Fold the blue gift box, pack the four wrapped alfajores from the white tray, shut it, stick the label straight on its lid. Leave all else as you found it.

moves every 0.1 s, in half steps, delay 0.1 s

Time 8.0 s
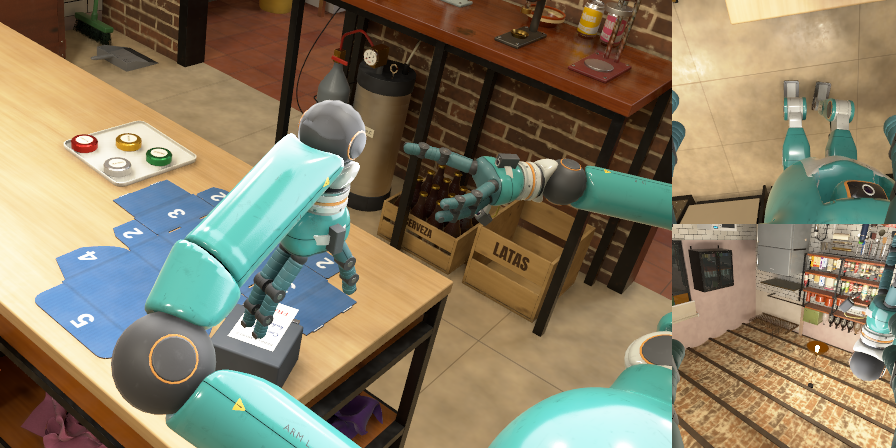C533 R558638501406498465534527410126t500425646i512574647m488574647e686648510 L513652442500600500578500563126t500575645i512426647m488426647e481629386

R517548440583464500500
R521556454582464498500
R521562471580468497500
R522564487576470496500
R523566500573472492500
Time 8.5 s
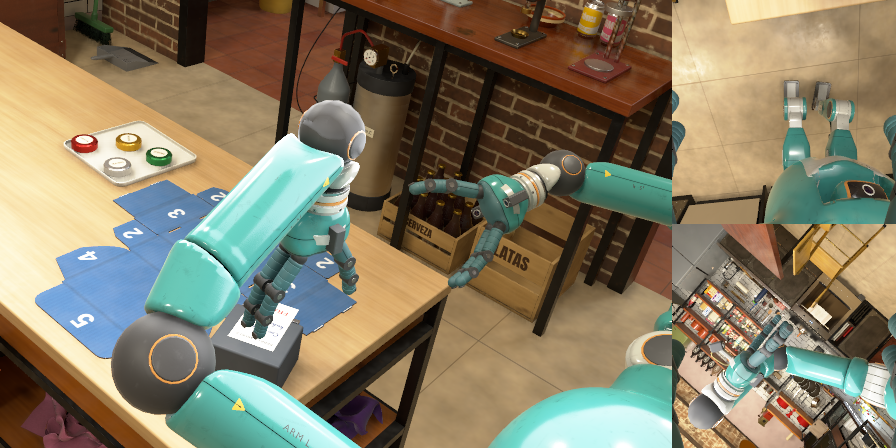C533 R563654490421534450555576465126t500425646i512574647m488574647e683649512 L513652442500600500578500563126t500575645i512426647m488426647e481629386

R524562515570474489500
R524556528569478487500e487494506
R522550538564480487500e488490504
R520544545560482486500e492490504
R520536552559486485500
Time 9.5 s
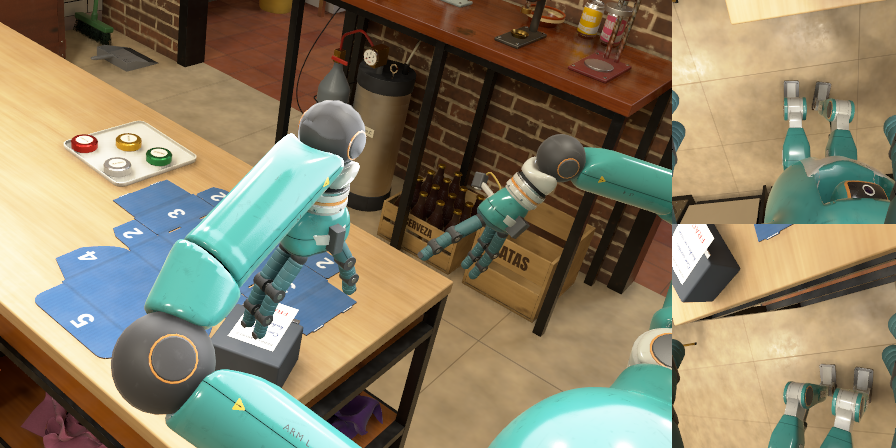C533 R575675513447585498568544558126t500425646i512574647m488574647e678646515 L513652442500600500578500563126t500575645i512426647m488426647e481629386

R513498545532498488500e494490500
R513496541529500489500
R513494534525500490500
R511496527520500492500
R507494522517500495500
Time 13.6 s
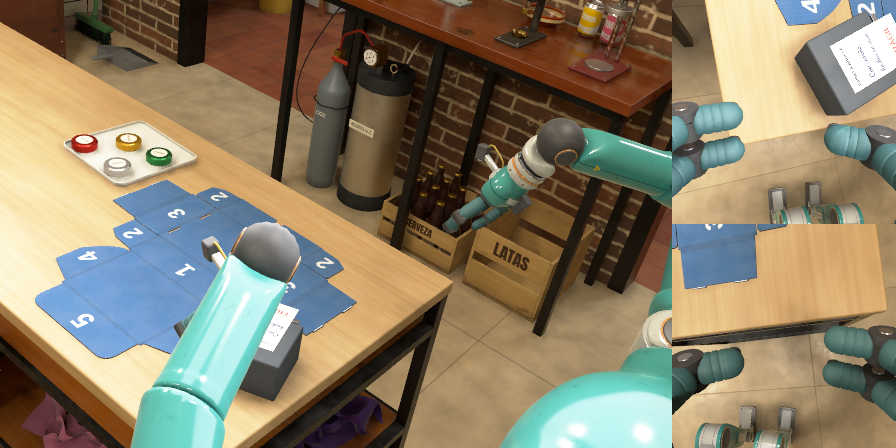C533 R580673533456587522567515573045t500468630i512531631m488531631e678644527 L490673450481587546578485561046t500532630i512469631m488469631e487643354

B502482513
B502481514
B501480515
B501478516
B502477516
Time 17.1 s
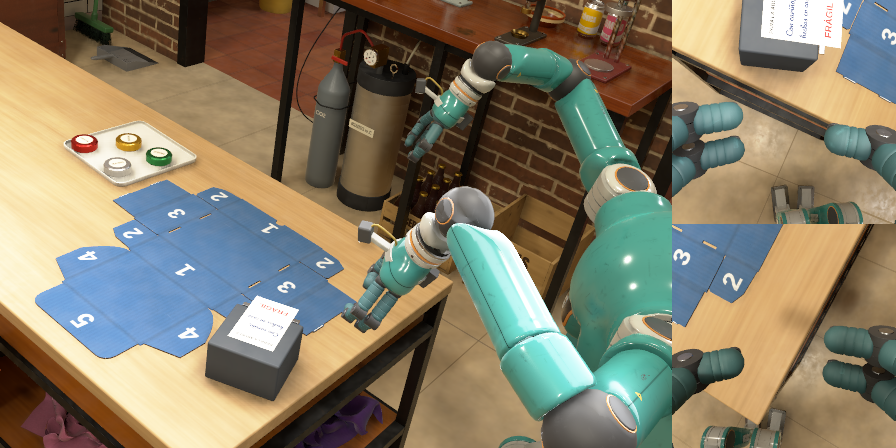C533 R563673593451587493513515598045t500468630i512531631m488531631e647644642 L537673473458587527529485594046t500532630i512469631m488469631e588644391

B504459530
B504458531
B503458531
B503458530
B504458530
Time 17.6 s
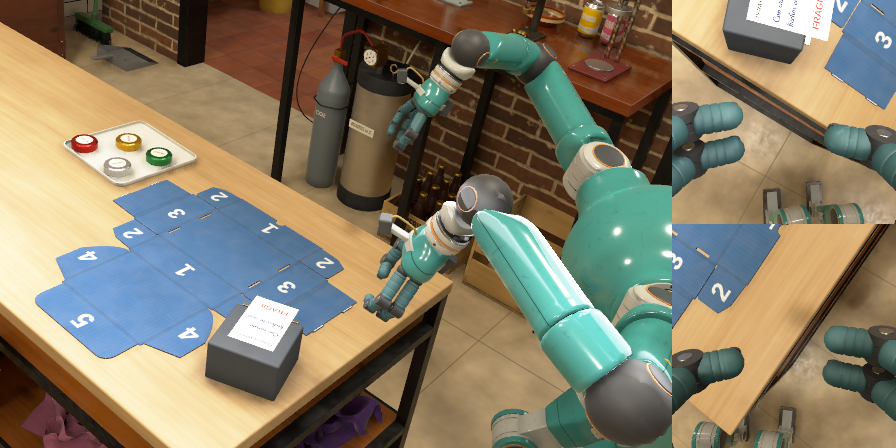C533 R556673602452587487502516599045t500468630i512531631m488531631e634644661 L543673480456587522518485597046t500532630i512469631m488469631e604644405

B504458530
B504458531
B504458530
B504459530
B504459530
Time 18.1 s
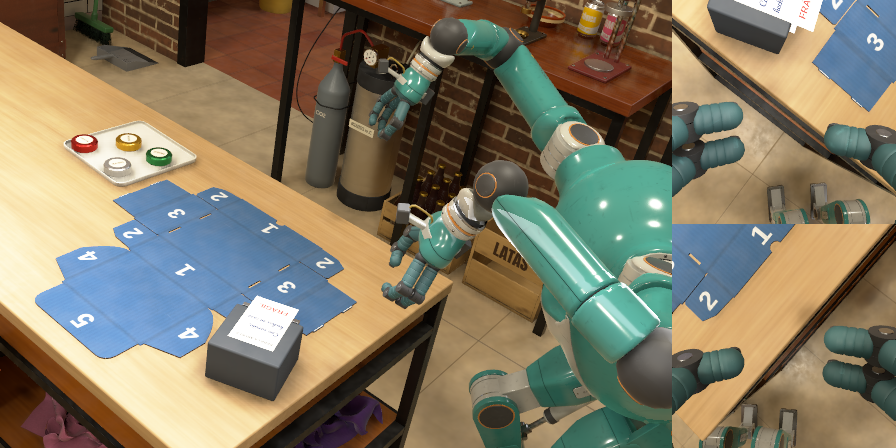C533 R547673611454587482491515598045t500468630i512531631m488531631e618644679 L549673489453587517507485599046t500532630i512469631m488469631e618644421

B503459530
B503459530
B504459530
B504460529
B504460529
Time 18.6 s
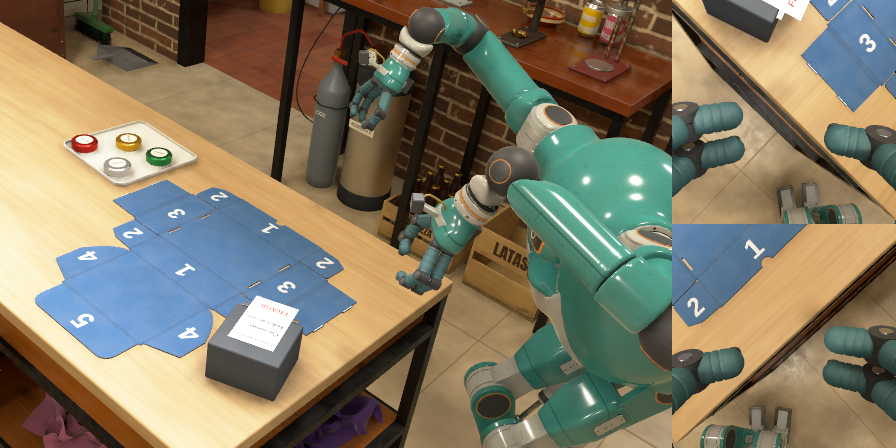C533 R538673619456587476479516596045t500468630i512531631m488531631e598644696 L554673498452587511495485599046t500532630i512469631m488469631e632644441

B503460529
B503461529
B503461528
B504462528
B504462527
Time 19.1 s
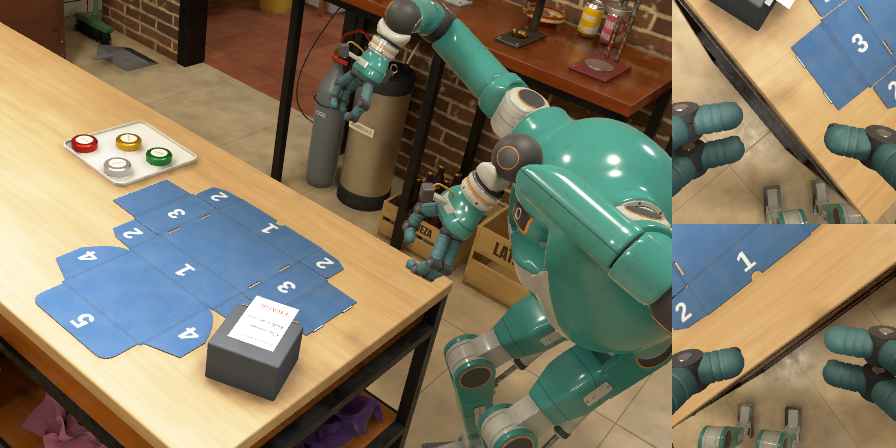C533 R528673625459587472468516594045t500468630i512531631m488531631e580644708 L558673506451587505484485598046t500532630i512469631m488469631e641644458

B503463527
B503463527
B503464526
B503464526
B503465525
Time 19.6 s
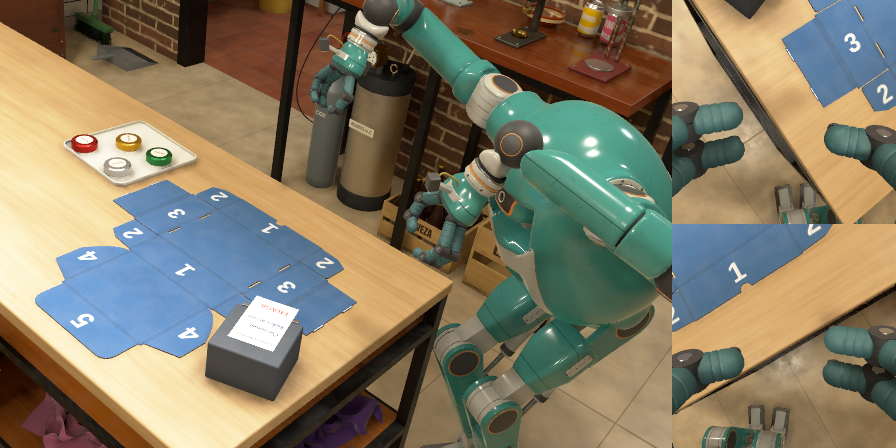C533 R519673630462587468459515590045t500468630i512531631m488531631e562644718 L561673515450587501475485596046t500532630i512469631m488469631e648644475

B503466525
B503467524
B502467524
B502468523
B503469523
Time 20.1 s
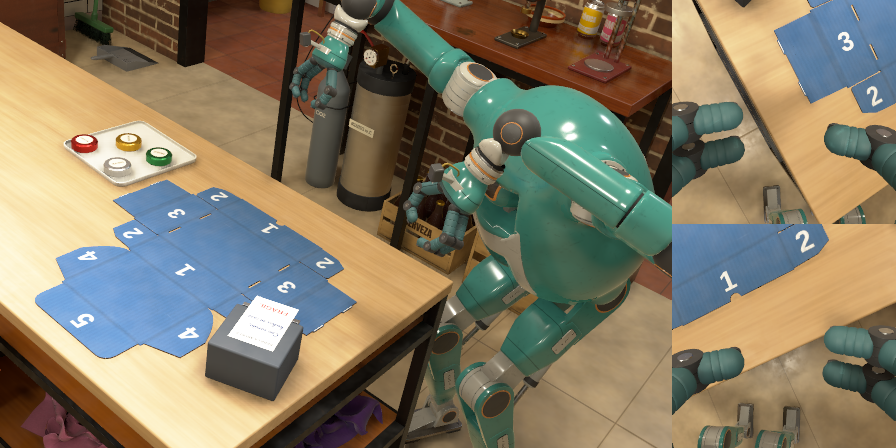C533 R511673633465587465452515586045t500468630i512531631m488531631e549644724 L562673522451587496467485593046t500532630i512469631m488469631e652644488

B503470522
B502471521
B502471520
B502472520
B502473520
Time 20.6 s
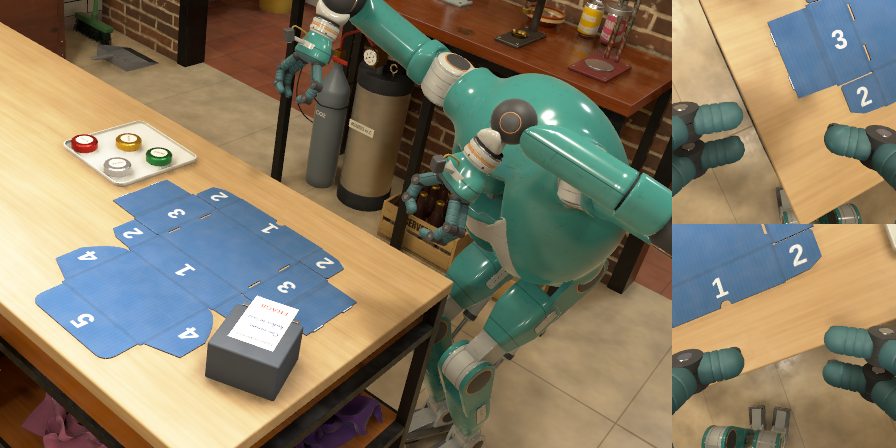C533 R502673636468587462445516582045t500468630i512531631m488531631e530644730 L563673530451587492459485590046t500532630i512469631m488469631e656643505

B502474519
B502475518
B502477517
B502478517
B502478516
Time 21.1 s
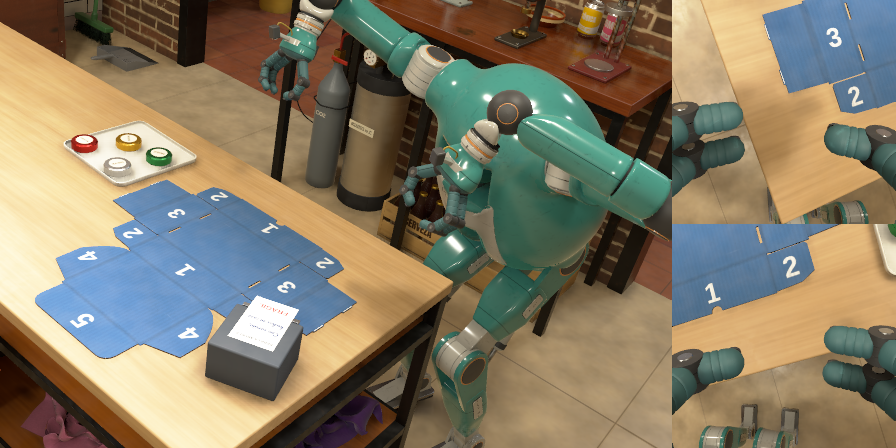C533 R496673638471587460439516578045t500468630i512531631m488531631e517644733 L563673535452587489453485587046t500532630i512469631m488469631e658643517

B502479515
B501480514
B501481513
B501482513
B501484512
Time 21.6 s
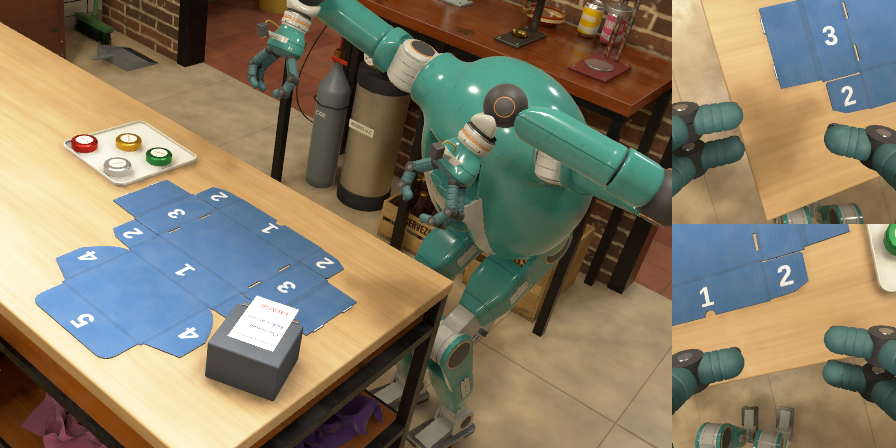C533 R491673639473587459436516575045t500468630i512531631m488531631e508644735 L563673540452587487449485584046t500532630i512469631m488469631e658644525

B501485511
B501486510
B501487510
B501488509
B501489508
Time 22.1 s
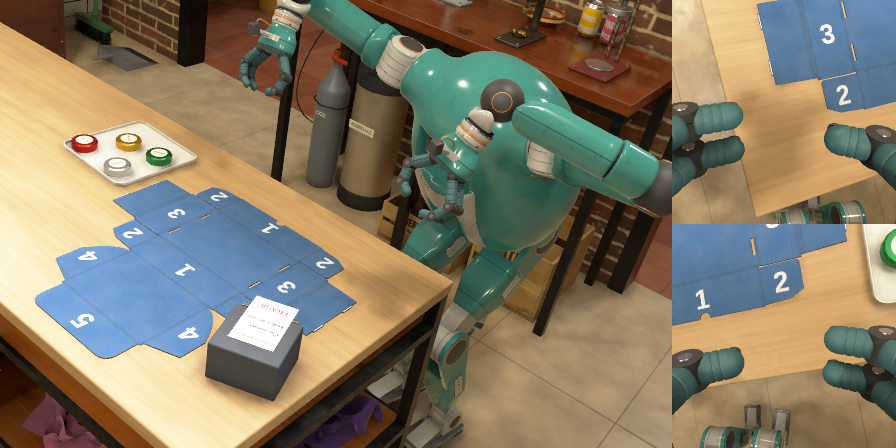C533 R486673639475587457432516572045t500468630i512531631m488531631e499644736 L563673543453587484445485582046t500532630i512469631m488469631e659643534

B501491507
B501492506
B500493505
B500494504
B500495503
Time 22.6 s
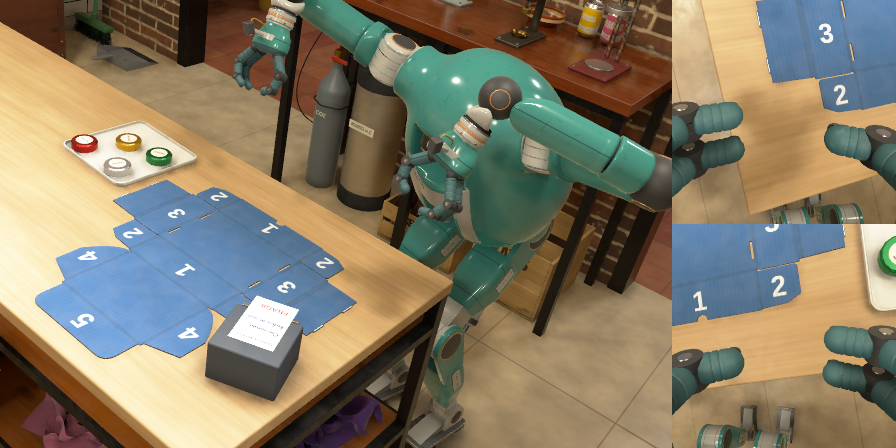C533 R484673639476587457431516571045t500468630i512531631m488531631e495644736 L563673545453587484443485581046t500532630i512469631m488469631e659643537

B500496502
B500498502
hold
hold
hold
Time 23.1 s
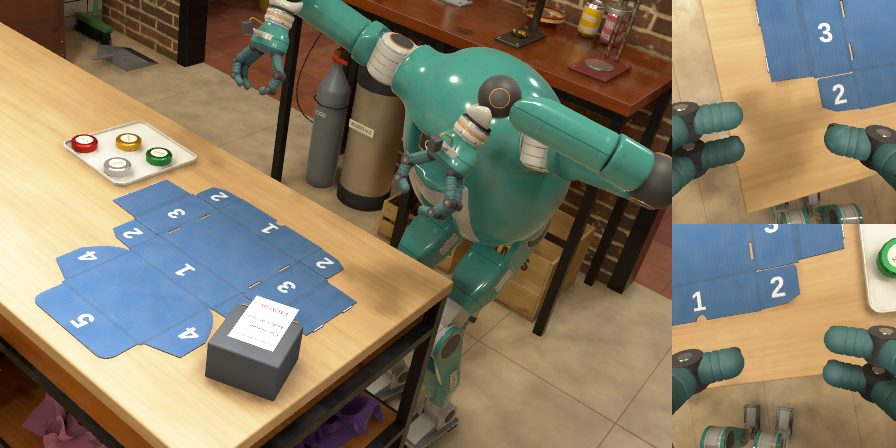C533 R484673639476587457430516570045t500468630i512531631m488531631e493644737 L563673545453587483443485581046t500532630i512469631m488469631e659643539

hold
R468518478500498500500 L469526480499496502500
R437536456497494501500 L436550460497492501500
R422548446497492501500 L420564450497492501500
R421546448499494504500 L422562451497492503500
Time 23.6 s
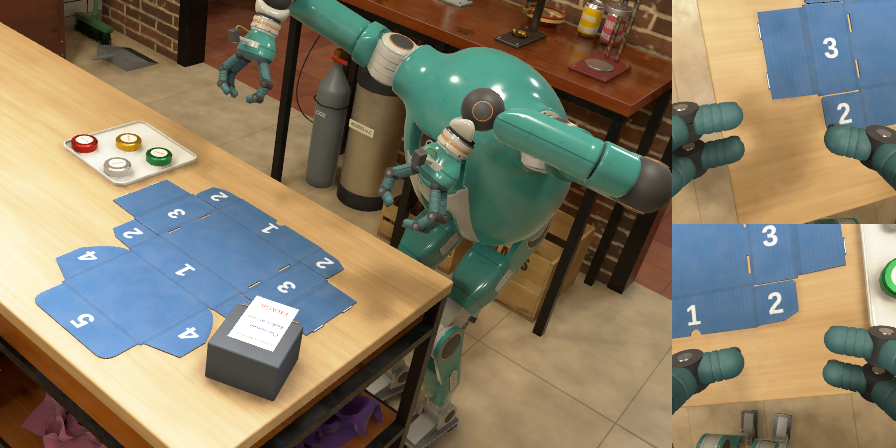C533 R473679632477586455428516567046t500468630i512531631m488531631e490647731 L552682539454586480440485578046t500532630i512469631m488469631e650646536

R425544449499494504500 L426560452496490505500
R425544449497494503500 L426560452498490506500e439520491
R423544449497494503500 L424562451499490504500
R423544449497494503500e483520447 L424560451497490503500
R424546447497494503500e484524443 L428566451497492503500
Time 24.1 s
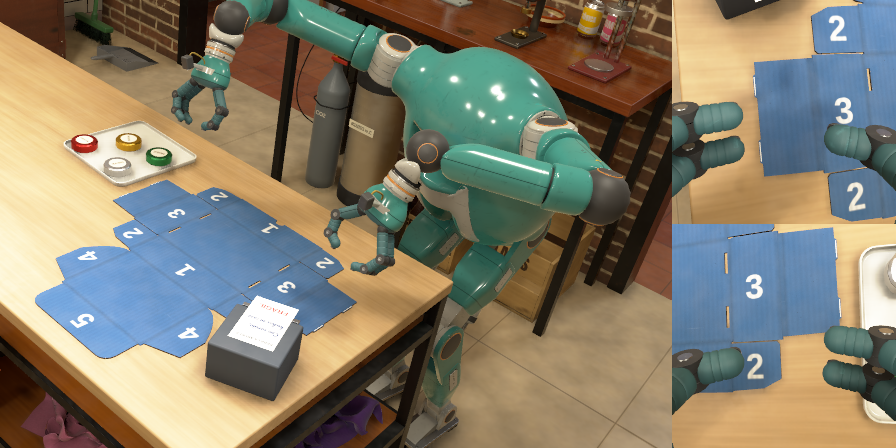C533 R454690619478585453424515563046t500468630i512531631m488531631e485652721 L534696527453585475434485574046t500532630i512469631m488469631e636652534

R424542447497494503500e486526438 L435570451497494503500
R425544447497494503500e488532434 L445580452497496503500
R425544447497494503500e492532427 L456580458
R429550449497494501500 L475552474499498502500
R433556450499496502500 L493518491
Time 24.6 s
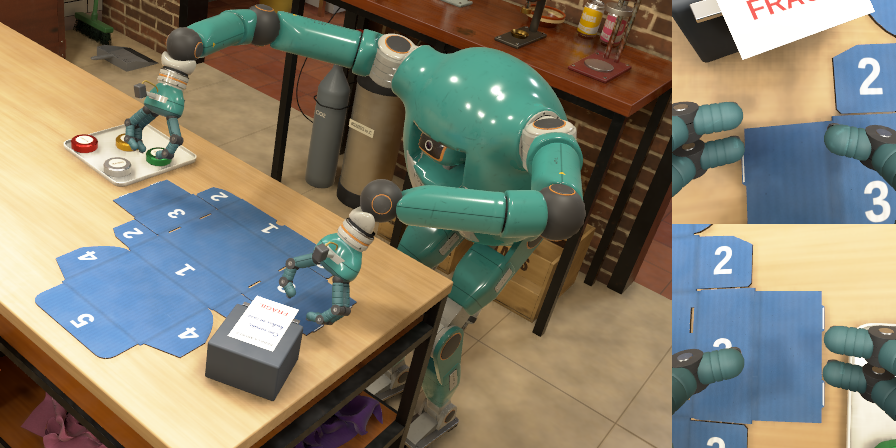C533 R432704603480584450420515558046t500468630i512531631m488531631e482662698 L519717514453584472431485571046t500532630i512469631m488469631e619663534

R444568456499498504500
R456572463
R475548476
R491516490
hold
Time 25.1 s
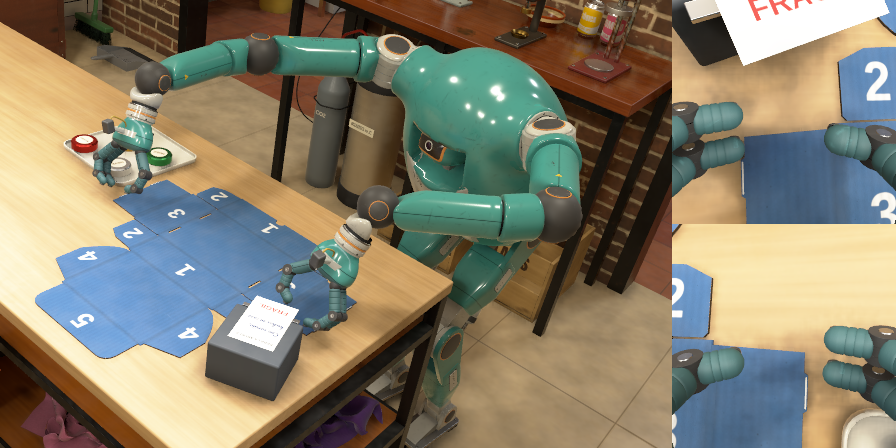C533 R423717595479584449419515557046t500468630i512531631m488531631e483670683 L519717514453584472431485571046t500532630i512469631m488469631e620663534

R499498502500500500500
hold
hold
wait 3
R501498498
hold
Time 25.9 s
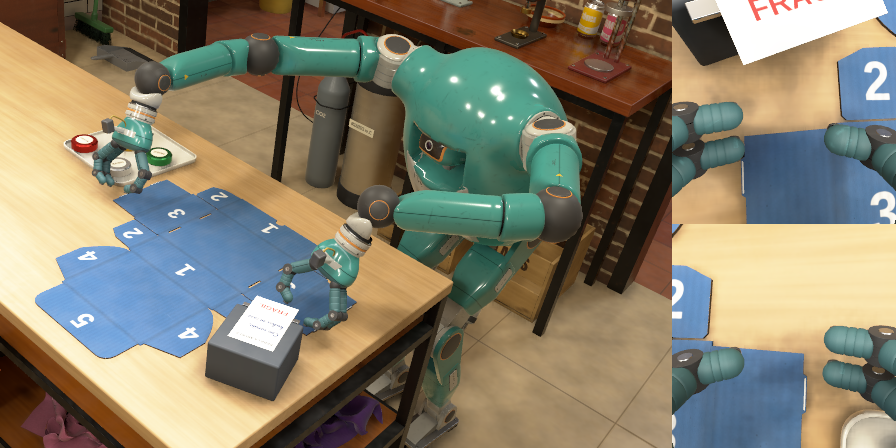C533 R422717596479584449419515557046t500468630i512531631m488531631e483670683 L519717514453584472431485571046t500532630i512469631m488469631e620663534

hold
hold
R503520492 L504518495
R505540485498498499500 L505536491
R505544487 L505542493
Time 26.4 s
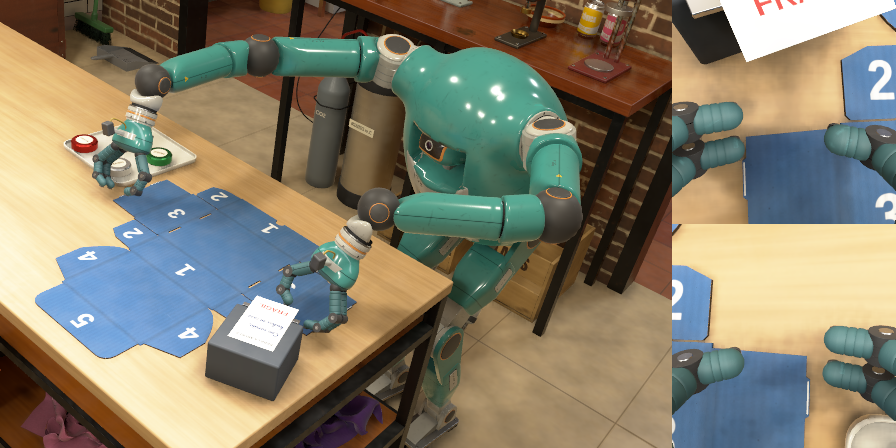C533 R423721594480584449419515556046t500468630i512531631m488531631e484672681 L519720513453584472431485571046t500532630i512469631m488469631e620665534

R502530494 L501532498
R502518501 L499516502
hold
R502518501m500502502
L499512502m500499502
R502516501m500503503 L499512504
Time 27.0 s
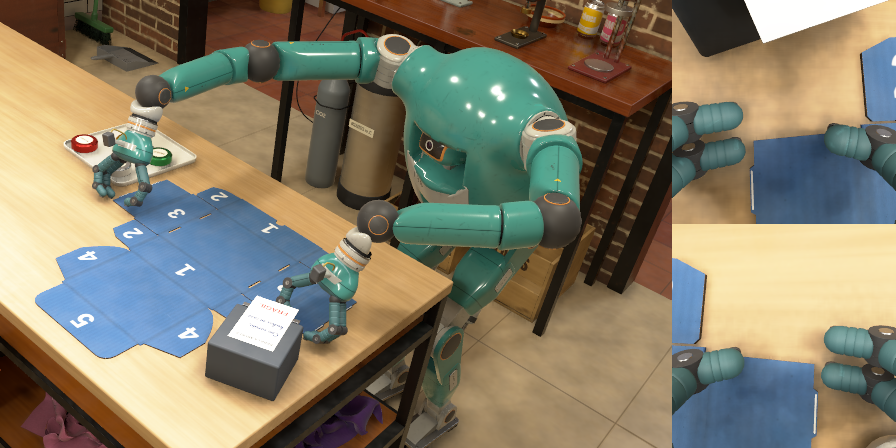C533 R423723593479583448418514556045t500468630i512531631m488530629e484673681 L519723512453583471431486571046t500532630i512469631m488470629e620666534

R507510498 L495508507
R513506498 L492504510m500498503
R515506495m500503503 L489504513
R513506492m500502503 L487504512
R514508486504500495500 L494506500503500497500
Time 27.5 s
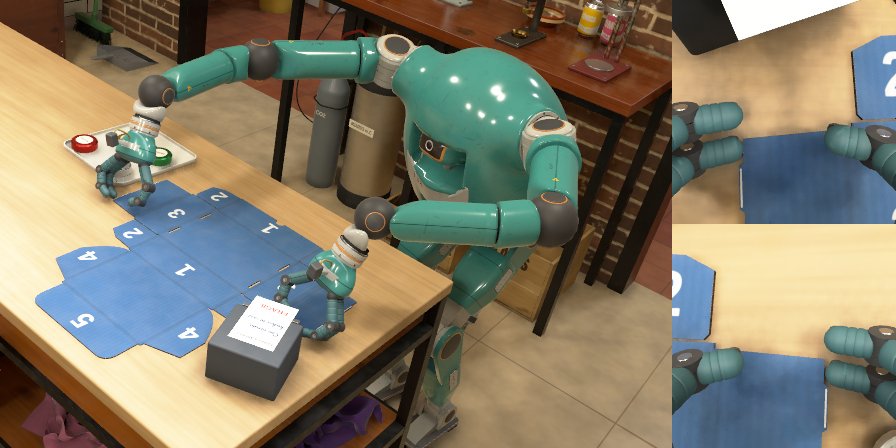C533 R426722592479583449419514556047t500468630i512531631m488533631e484673682 L518723514453584471431486571047t500532629i512469631m488468631e618666534

R512510483506502494500m500500502 L502506488506500496500
R518510485507502492500m500498502 L508508484508502495500m500500501
R526510492508504490500 L512508485509504493500
R535512502508504490500m500495501 L514506490510506491500
R541512515508506490500m500494500 L518506498509506493500
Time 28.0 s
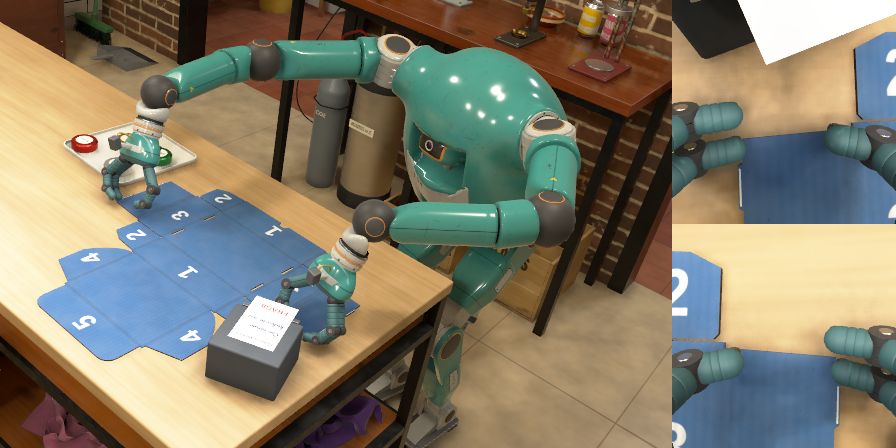C533 R430722591482588455421515559048t500468630i512531631m488536632e485671678 L520723511458588478432485572046t500532630i512469631m488469631e618666534

R547512528509508488500m500493500 L519506505509508493500
R549512535509508488500m500493500 L519506511509508493500
R551512540508510490500m500493500 L519506518509510493500
R554510545505510491500 L520508522509510493500m500501501
R556510550505510491500m500494500 L518508526508510495500m500502501
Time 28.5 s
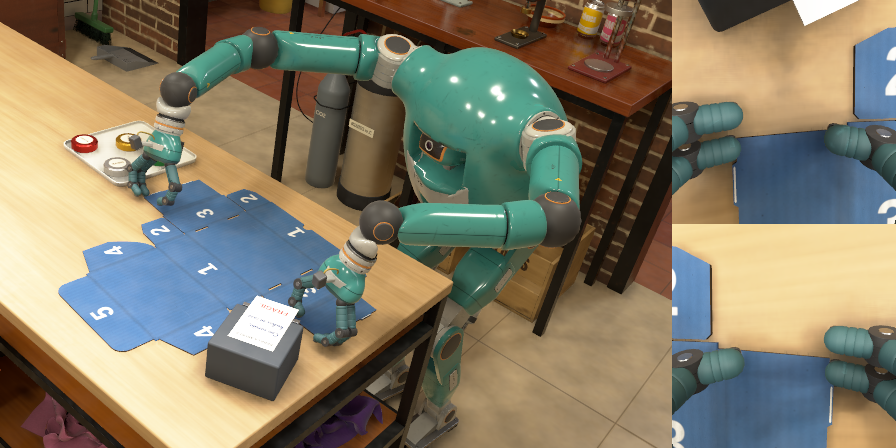C533 R441723599485591462426516566046t500468630i512531631m488532631e482669688 L525723513462591486436485575047t500532630i512469631m488466631e620666534

R554508551505510491500 L518508528506510494500m500503501
R549508546505508491500m500496500e499484551 L515508529506508494500m500504500
R541508538505508493500m500496499e500486540 L514508526506506496500m500505500
R528506523e500494523 L508508518505504498500m500506500
Re500496506
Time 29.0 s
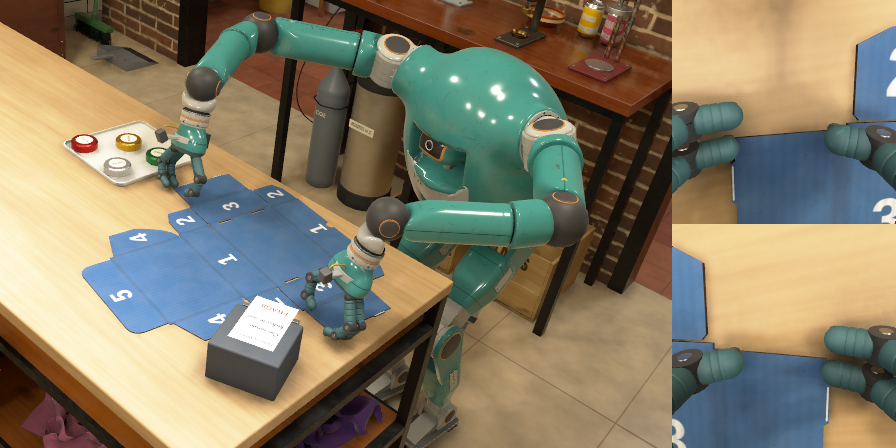C533 R452723612487593467433516572045t500468630i512531631m488530631e481664704 L530723519466594493441484579048t500532630i512469631m488466631e623665533

Rm500497500 Lm500507500
hold
Rm500498500 L497506508m500507499
R506502494 L498504506502502501500m500507499
R509498493 L499500504m500508499
R509494493 L499494504500500500500
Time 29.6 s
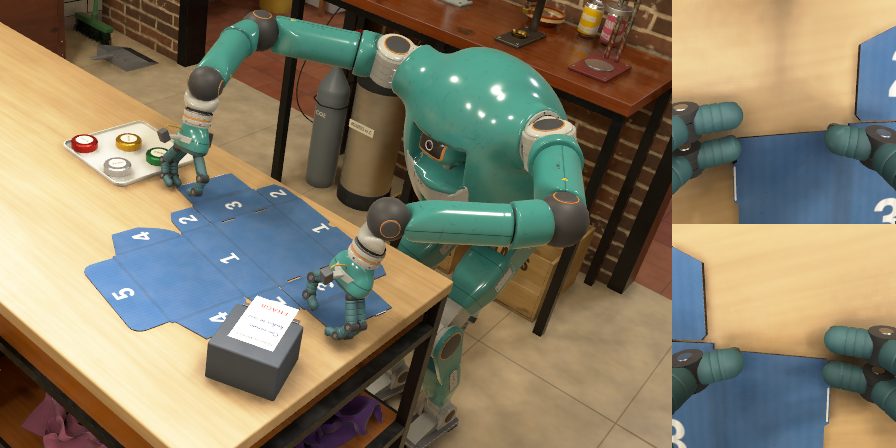C533 R453723612487594467433516572046t500468630i512531631m488531630e481664704 L530723519466594493441484579047t500532629i512469631m488467631e623665533

R506492494502502501500 L496490505
R506486494503502503500 L495486507496498499500m500508498
R507484492505502504500 L493484508495498496500
R508482490507502505500m500493498 L492480510494498494500
R509478488508504507500m500492498 L490478511492496493500m500508497
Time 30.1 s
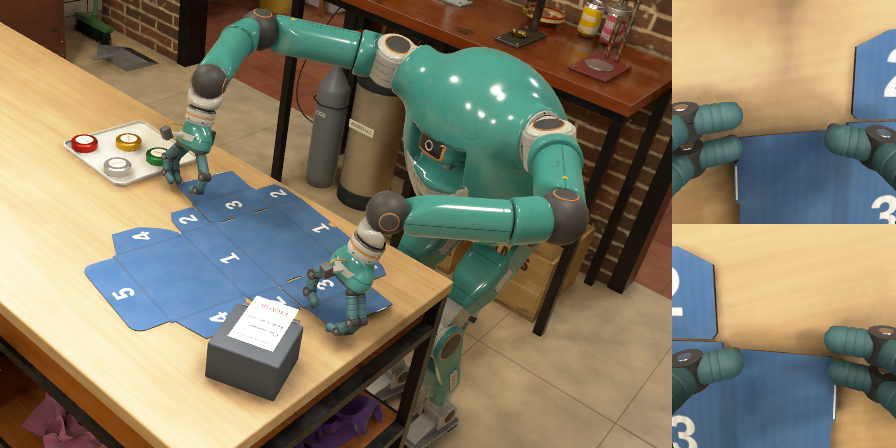C533 R454721611485594471434512574048t500468630i512531631m488535632e482662701 L530721519468594490440488579047t500532629i512469631m488468632e621663534

R510476484508504507500m500490497 L486478516492496493500m500509497
R513476481508504507500m500489497 L482476519492496493500
R516478478508504507500m500487497 L482476521492496493500
R520478475508502507500m500486496 L479478524492498493500m500512496
R521482471506502506500m500485496 L477482528491498495500
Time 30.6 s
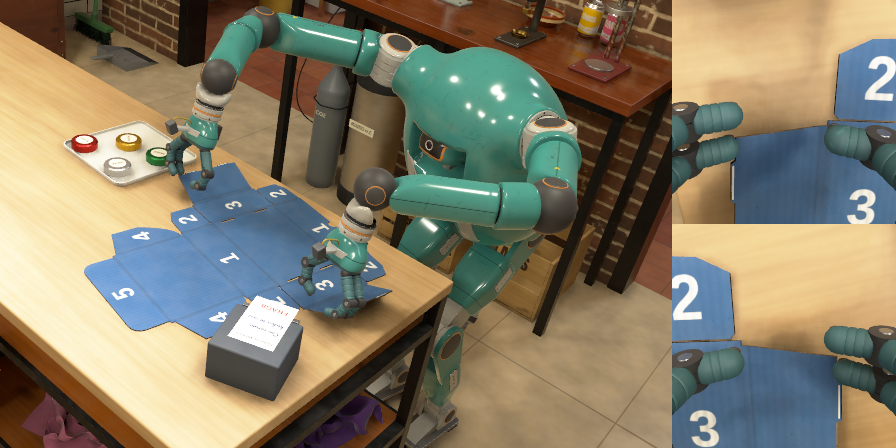C533 R456714608477595479436501577049t500468630i512531631m488537632e482658694 L528714521476595481436500577048t500532629i512469631m488465632e614659536

R524486470507502505500m500483495 L474486531493498495500m500513496
R525492466505502504500m500481495 L474492531497498497500m500515496
R527498465504502501500m500480494 L473498533499498497500m500516496e468490512
R527504465m500480495 L475504534e473494511
R522514474m500482497 L479512529m500515498e480502508
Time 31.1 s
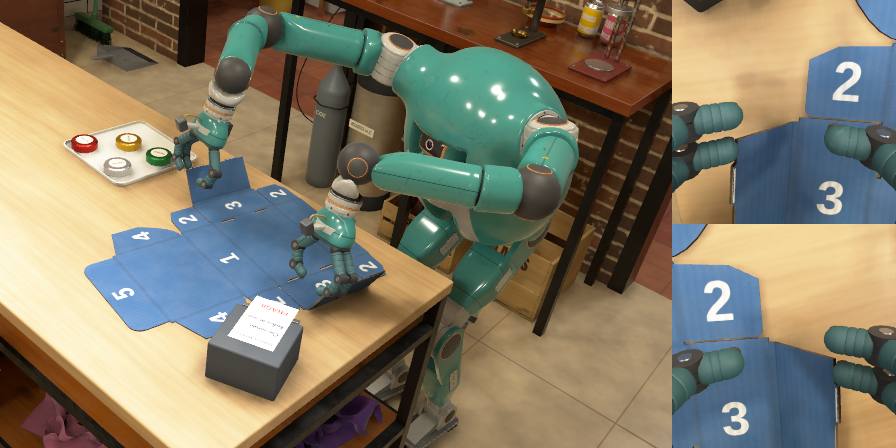C533 R459709603472595485438493578047t500468630i512531631m488534629e484656687 L523709526480595475435507576047t500532630i512469631m488467629e608656539

R502528501495500496500 L501526504506500502500m500510501e508510495
R482536527490498492500m500497502 L520526475509502510500m500497503
R476544538487496489500m500504506 L529526468513504511500m500491503
R479550535487496489500m500510511 L523528472513506511500m500490503
R486554527489496490500m500514515 L516528480511506510500
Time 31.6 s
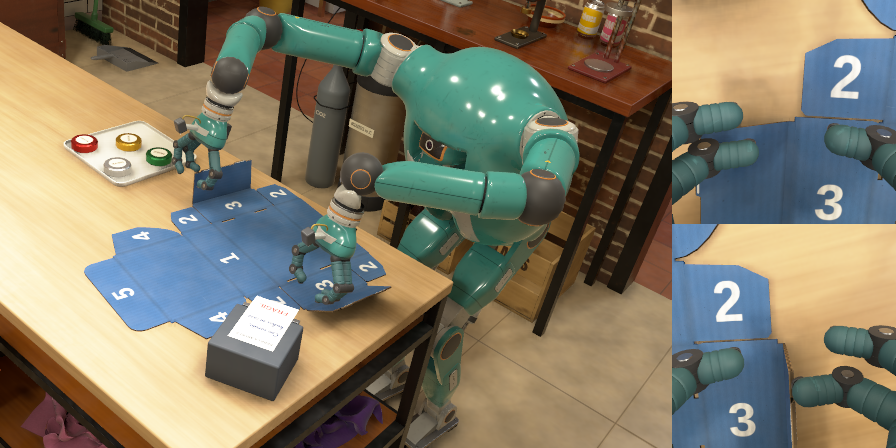C533 R459711604476595479436501577036t500468630i512531631m488511615e483658691 L525714526476595481436499577043t500532630i512469631m488476629e612658537

R495558519491494490500m500517517 L512526483510504508500m500496501
R491542512491496495500m500516512 L510522484509502505500
R489514513491498497500m500508503 L511514487506502506500
R487500519496500499500m500503500 L513510488505502504500
R481490523505502504500m500501498 L512506485
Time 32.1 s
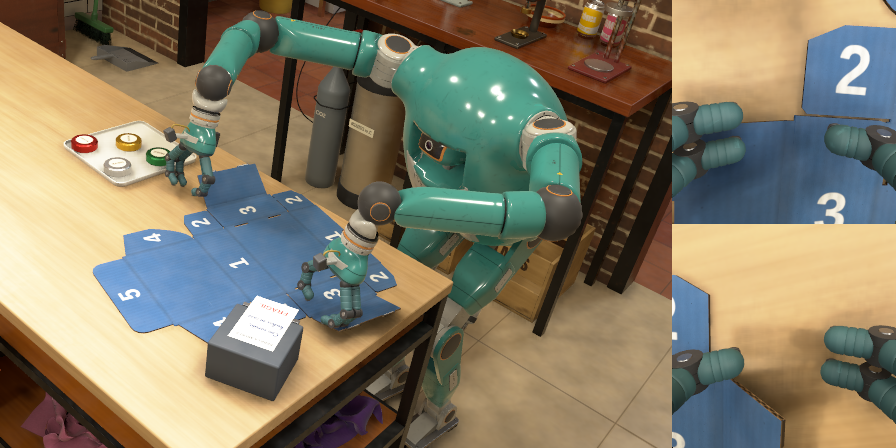C533 R456720608485594470434512574046t500468630i512531631m488530633e481663700 L528720521468594490440488579046t500532629i512469631m488470631e620663534

R486474514512504509500 L509506488502500501500
R494464504515506512500m500500499
R499460496516508514500
R499462496516508514500
R499476497512504509500 Lm500499500
